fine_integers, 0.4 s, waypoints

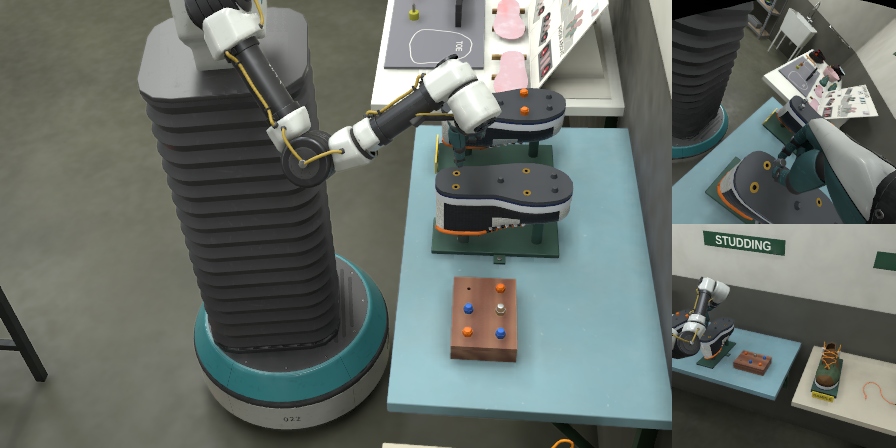R 438 -296 214, 0 0 -100, 1 100 0, 4, tips 15 33 125, 16 59 126, 6 45 63, -10 42 56, -22 41 51. Base. Camera 264 -1600 1338, -4 71 -70, 100 -2 -8
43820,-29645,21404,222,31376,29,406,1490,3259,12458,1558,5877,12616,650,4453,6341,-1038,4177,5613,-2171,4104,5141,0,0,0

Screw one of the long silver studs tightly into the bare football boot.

43633,-29041,21004,207,31413,77,0,1602,4536,12067,1766,4509,12164,639,4445,6370,-1060,4203,5575,-2122,4085,5198,-1,-22,0
